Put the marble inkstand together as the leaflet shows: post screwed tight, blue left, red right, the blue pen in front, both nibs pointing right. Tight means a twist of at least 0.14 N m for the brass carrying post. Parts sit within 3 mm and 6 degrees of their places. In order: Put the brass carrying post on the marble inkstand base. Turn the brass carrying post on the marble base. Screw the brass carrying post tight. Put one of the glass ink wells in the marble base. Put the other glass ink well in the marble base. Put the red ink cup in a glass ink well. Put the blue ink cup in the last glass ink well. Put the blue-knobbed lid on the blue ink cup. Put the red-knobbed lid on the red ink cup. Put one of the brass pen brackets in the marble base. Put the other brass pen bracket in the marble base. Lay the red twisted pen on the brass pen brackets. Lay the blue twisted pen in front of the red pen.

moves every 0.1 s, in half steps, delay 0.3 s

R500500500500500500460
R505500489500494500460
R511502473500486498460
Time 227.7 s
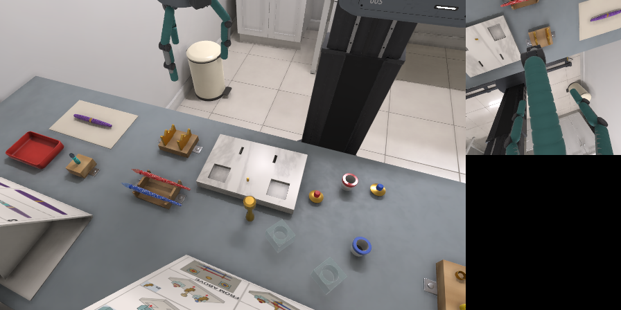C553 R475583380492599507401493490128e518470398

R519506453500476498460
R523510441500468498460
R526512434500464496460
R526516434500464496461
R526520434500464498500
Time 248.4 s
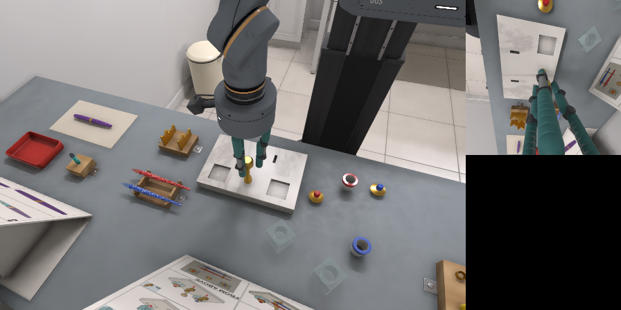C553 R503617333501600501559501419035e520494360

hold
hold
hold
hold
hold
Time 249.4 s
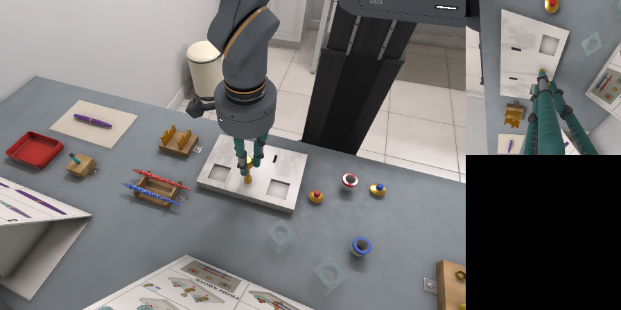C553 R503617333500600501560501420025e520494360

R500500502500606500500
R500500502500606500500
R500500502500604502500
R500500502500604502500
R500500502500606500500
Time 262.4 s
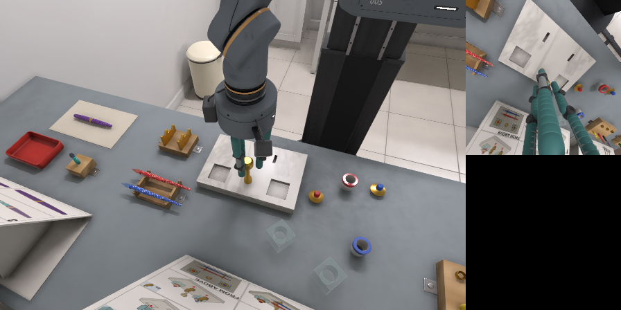C553 R503617333500600501536499593035e520491354

R500500502500396498500
R500500500500396500500
R500500498500394500500
R500500500500396498500
R500500500500396498500
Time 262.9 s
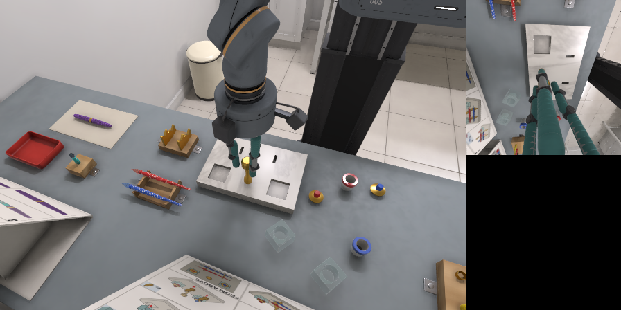C553 R503617333500600501442500582035e520491356

R498500500500398500500
R500500500500398500500
R500500500500396500500
R500500500500402500500
R500500500500440500500
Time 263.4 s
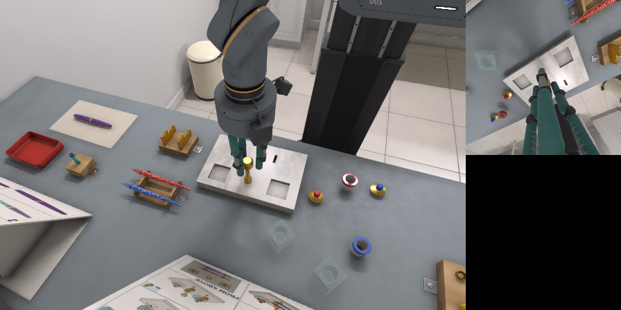C553 R503617333500600501400500497035e519492357

hold
hold
R500500500500500500482
hold
hold
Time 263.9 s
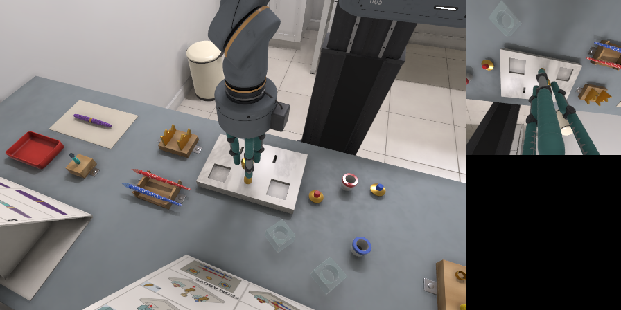C553 R503617333500600500417500444035e519492358

hold
hold
hold
hold
hold
hold
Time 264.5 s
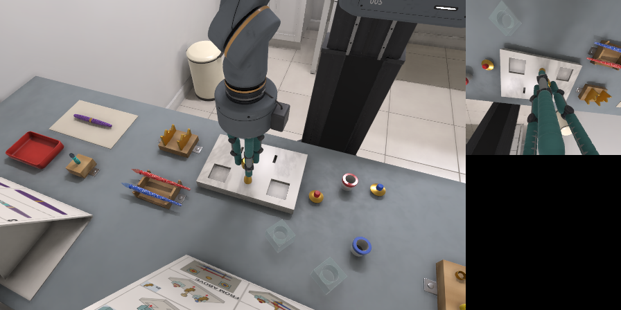C553 R503617333500600500418500443026e519492358

hold
R502500500500508500500
R502500500500542500500
R500500502500580500500
R500500502500598500500
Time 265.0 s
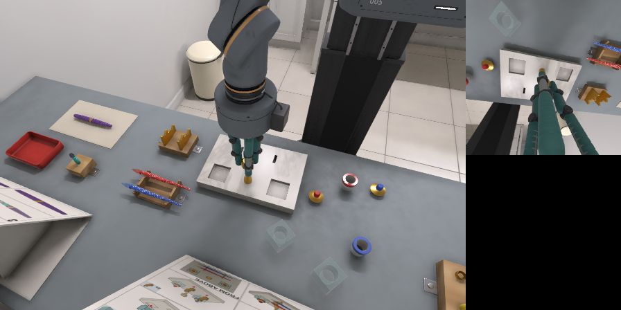C553 R503617333500600500417500444025e519492358

R502500500500602500500
R502500500500600500500
R502500502500600500500
R500500502500600500500e498500502
R500500502500602500500
